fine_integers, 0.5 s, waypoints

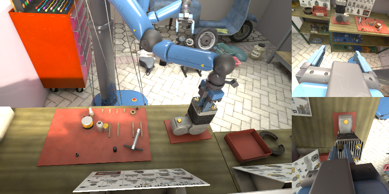R 670 -367 238, 0 0 -100, -69 72 0, 23. L 408 190 277, 33 -77 -54, -92 -39 0, 94. Base. Camera 612 -946 803, -24 65 -72, 90 43 8
67007,-36665,23772,-11716,29139,-44,2331,40753,18955,27749,19809,-13120,10783,9400,0,0,0

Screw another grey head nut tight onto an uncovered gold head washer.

66950,-36640,25136,-11689,29151,-20,2030,40776,18993,27757,19807,-13119,10783,9400,57,-52,-10
